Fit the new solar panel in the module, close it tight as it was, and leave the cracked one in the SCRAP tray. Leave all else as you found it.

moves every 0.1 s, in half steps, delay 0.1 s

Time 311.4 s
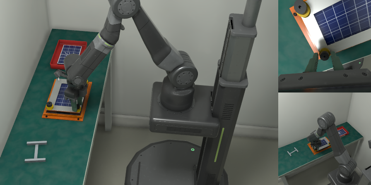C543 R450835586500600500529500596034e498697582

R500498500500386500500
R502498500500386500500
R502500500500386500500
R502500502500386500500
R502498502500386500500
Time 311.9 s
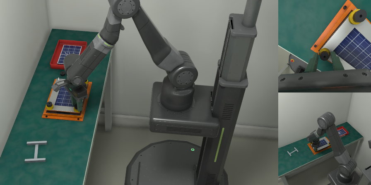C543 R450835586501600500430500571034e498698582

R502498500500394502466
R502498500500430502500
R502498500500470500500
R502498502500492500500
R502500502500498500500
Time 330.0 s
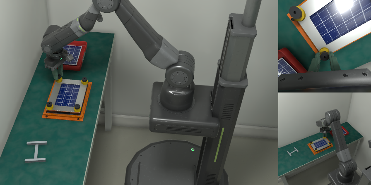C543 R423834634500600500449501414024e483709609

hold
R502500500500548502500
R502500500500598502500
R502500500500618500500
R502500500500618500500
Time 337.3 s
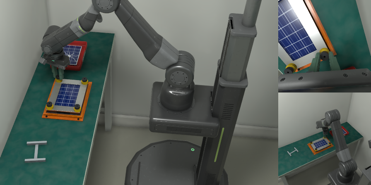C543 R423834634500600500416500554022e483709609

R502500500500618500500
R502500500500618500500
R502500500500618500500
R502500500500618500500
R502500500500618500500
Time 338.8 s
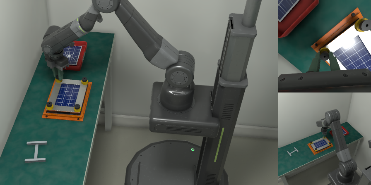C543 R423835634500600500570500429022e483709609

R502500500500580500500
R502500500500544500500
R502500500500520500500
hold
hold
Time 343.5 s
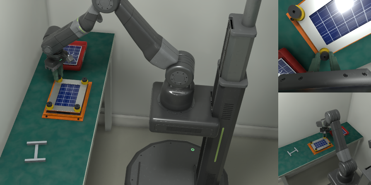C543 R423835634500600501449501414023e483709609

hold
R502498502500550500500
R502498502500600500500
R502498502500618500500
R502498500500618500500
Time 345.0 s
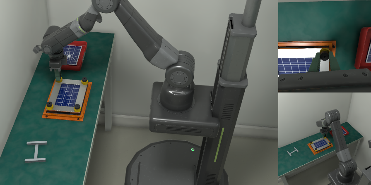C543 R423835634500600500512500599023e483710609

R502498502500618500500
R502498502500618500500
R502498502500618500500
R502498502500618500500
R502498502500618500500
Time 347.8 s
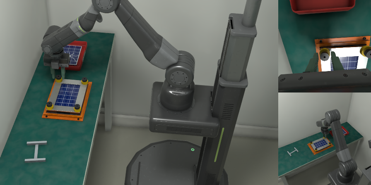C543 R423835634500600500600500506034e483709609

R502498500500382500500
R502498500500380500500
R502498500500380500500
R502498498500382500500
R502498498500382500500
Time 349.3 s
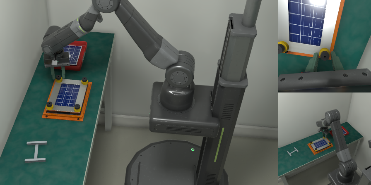C543 R423835634500600500404500472034e483709609

R500500500500388500483
R502498500500420500500
R502498498500456500500
R502498498500482500500
R502498500500494500500
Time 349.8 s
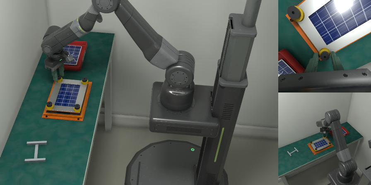C543 R423835634500600500448500415025e483709609

hold
hold
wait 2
R502498500500550500500
R502498500500600500500
R502498500500618500500
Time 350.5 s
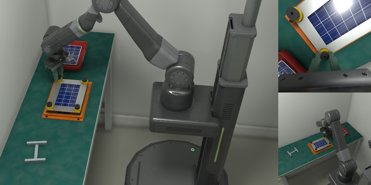C543 R423835634500600500437500422023e483709609

R502498500500618500500
R502498500500618500500
R502498500500618500500
R502498500500618500500
R502498500500620500500
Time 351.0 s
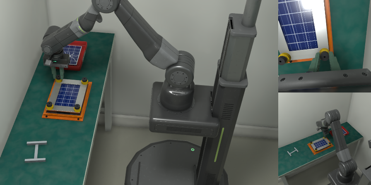C543 R423835634500600500403500523023e483709609

R502498500500620500500
R502498500500618500500
R504498500500618500500
R504498500500618500500
R504498500500618500500
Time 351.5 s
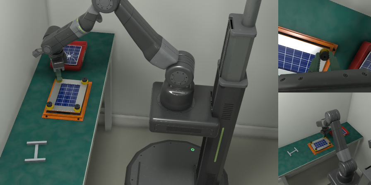C543 R423835634500600500479500598023e483709609

R504498500500618500500
R504498500500618500500
R502498500498618500500
R502498500498620500500
R502498500500620500500
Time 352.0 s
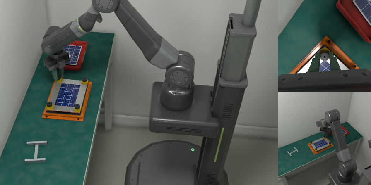C543 R423835634500600500579500562023e483709609

R502498500500618500500
R502498500500618500500
R502498500500618500500
R502498500500618500500
R502498500500618500500
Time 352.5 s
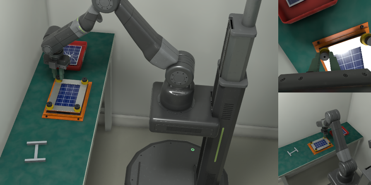C543 R423835634500600500590500455023e483709609

R502498500500612500511
R502498500500580500500
R502498500500544500500
R502498500500520500500
hold
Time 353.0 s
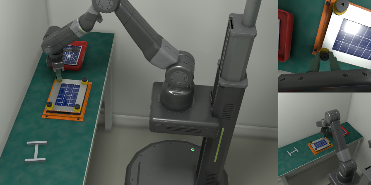C543 R423835634500600500527500404029e483709609

hold
hold
hold
R502500500500452500500
R502500500500404500500
R502498498500386500500
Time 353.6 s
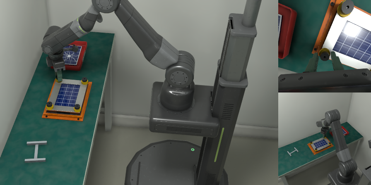C543 R423835634500600500547500412034e483709609

R500498498500386500500
R500498500500386500500
R502500500500386500500
R502498500500386500500
R502498500500386500500
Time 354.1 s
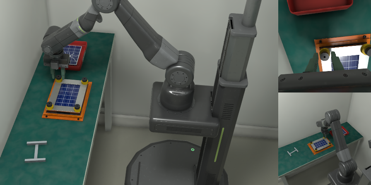C543 R423835634500600500600500501034e483710609

R502498500500388500500
R502498498500388500500
R502498498500386500500
R502498500500386500500
R502500500500386500500
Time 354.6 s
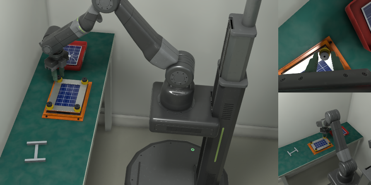C543 R423835634500600500547500588034e483709609

R500500500500386500500
R500498500500386500500
R502498500500386500500
R502498500500386500500
R502498498500394500466
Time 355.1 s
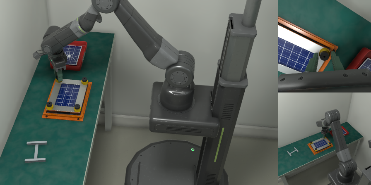C543 R423835634501600500444501583034e483710609

R502498498500430502500
R502498500500470502500
R502498500500492500500
hold
hold
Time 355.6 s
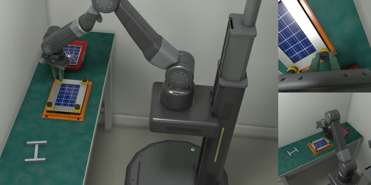C543 R423835634500600500414500551023e483709609

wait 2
R502498500500544500500
R502500500500590500500
R502500500500606500500
R502498500500608500500
R502498500500608500500
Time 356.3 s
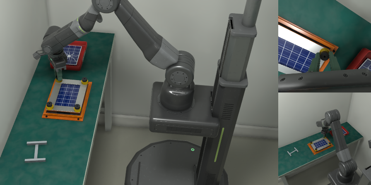C543 R423835634500600500461500592023e483709609

R502500500500606500500
R502498500500606500500
R502498500500608500500
R502498500500608500500
R502500500500608500500
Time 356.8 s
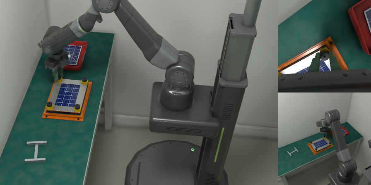C543 R423835634500600500558500581023e483709609

R502498500500608500500
R502498500498606500500
R502498500498606500500
R502500500500608500500
R502498500500608500500
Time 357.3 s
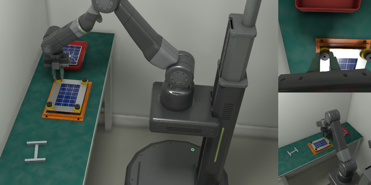C543 R423835634500600500600500493023e483710609

R502498500500608500500
R502498500500608500500
R502500500500604500500
R502498500500586500500
R502498500500566500500
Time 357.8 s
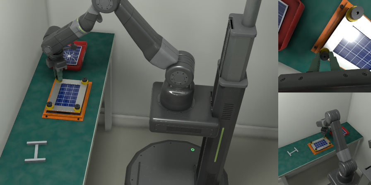C543 R423835634500600500549500413023e483710609

R502498500500548500500
R502498500500534500500
R502498500500520500500
hold
hold
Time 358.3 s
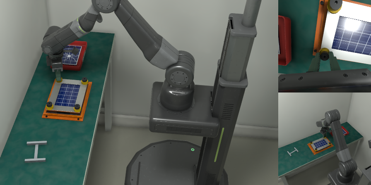C543 R423835634500600500519500402023e483709609

R502498500500512500500
R502498500500522500500
R502498500500522500500
R502498500500516500500
R502498500500510500500
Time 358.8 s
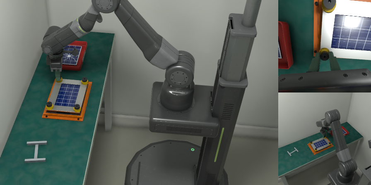C543 R423835634500600500507500400023e483709609

hold
hold
R502498500500502500523
hold
hold
hold
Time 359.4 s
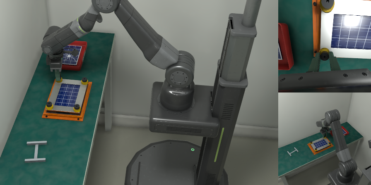C543 R423835634500600500505500400025e483710609

hold
hold
R502488498500500500540
R504466498500500500540
R514440492500500500540
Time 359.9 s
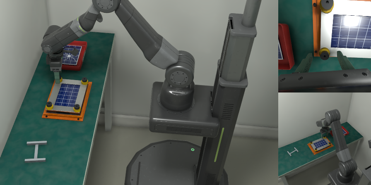C543 R423833634500600500504500400078e483709609

R530420478500496500523
R548416462500492500500
R566420449500490500500
R566442451500492500500
R548472464500494500500
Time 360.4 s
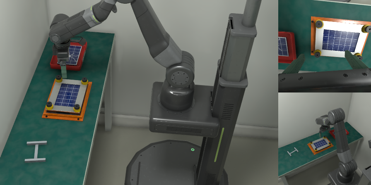C543 R435813625499600500510500401110e500695603

R526494480500496498500
R510498492
hold
hold
hold
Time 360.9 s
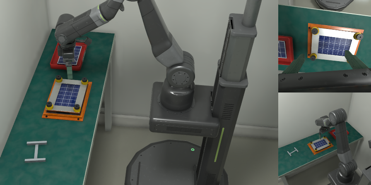C543 R440811621500600500512500401110e506691601

hold
hold
hold
hold
hold
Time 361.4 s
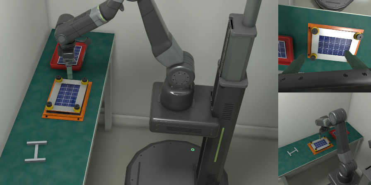C543 R440811621500600500512500401110e506691601

done
